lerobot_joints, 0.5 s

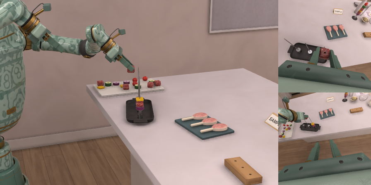R joints 113 46 -72 103 -107 86 -11, 524 -125 391, 48 52 -70, 74 -68 1, 34. L joints 83 27 -57 91 78 -130 -66, 642 223 244, 63 31 -71, 44 -90 0, 31. Torso joints 346. Base. Camera 1447 -1416 734, -40 86 -32, 91 42 -1
{"right_j1.pos": 113.0, "right_j2.pos": 46.1, "right_j3.pos": -71.6, "right_j4.pos": 102.7, "right_j5.pos": -107.2, "right_j6.pos": 86.1, "right_j7.pos": -10.5, "right_grip.pos": 31, "left_j1.pos": 82.6, "left_j2.pos": 27.5, "left_j3.pos": -57.3, "left_j4.pos": 91.2, "left_j5.pos": 78.1, "left_j6.pos": -130.2, "left_j7.pos": -65.9, "left_grip.pos": 28, "t1.pos": 346.2, "forward.pos": 0.0, "left.pos": 0.0, "turn_left.pos": 0.0}

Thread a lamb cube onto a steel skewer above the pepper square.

{"right_j1.pos": 113.0, "right_j2.pos": 46.1, "right_j3.pos": -71.6, "right_j4.pos": 102.7, "right_j5.pos": -107.2, "right_j6.pos": 86.1, "right_j7.pos": -10.6, "right_grip.pos": 31, "left_j1.pos": 82.6, "left_j2.pos": 26.5, "left_j3.pos": -57.4, "left_j4.pos": 82.6, "left_j5.pos": 70.1, "left_j6.pos": -119.2, "left_j7.pos": -76.5, "left_grip.pos": 27, "t1.pos": 346.2, "forward.pos": 0.0, "left.pos": 0.0, "turn_left.pos": 0.0}
